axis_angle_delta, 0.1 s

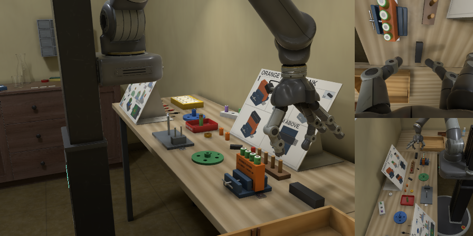R 386 -431 948, 3 -4 -100, 100 1 3, 58, tips 0 -41 176, 30 125 157, 0 40 178, -30 124 157. Camera -176 -1085 1259, 34 90 -27, 93 -36 -3

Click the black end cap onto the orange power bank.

position: 2.1 -2.3 -3.1; rotation: 1.00 -0.04 0.01 1.9; gripper: 5.8; thumb: 0.0 0.0 0.0; index: 0.0 -0.1 0.0; middle: 0.0 0.0 0.0; ring: 0.0 0.0 0.0
